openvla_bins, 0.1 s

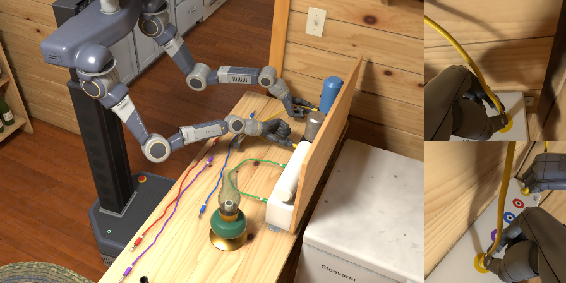R 298 5 1709, 83 54 -17, 46 -47 76, 0, tips 15 36 125, 16 53 126, 7 43 71, -10 40 63, -21 39 57. L 407 -134 1861, 99 14 8, 16 -89 -42, 0, tips 17 -36 125, 19 -54 126, 7 -44 72, -10 -40 64, -21 -39 58. Base. Camera 1235, -1 -73 -68

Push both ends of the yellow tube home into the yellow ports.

132 129 126 128 128 128 0 128 128 128 128 128 128 128 128 127 128 128 127 128 128 128 132 129 127 128 128 128 1 128 128 128 128 128 128 128 128 127 128 128 127 128 128 127 128 128 128
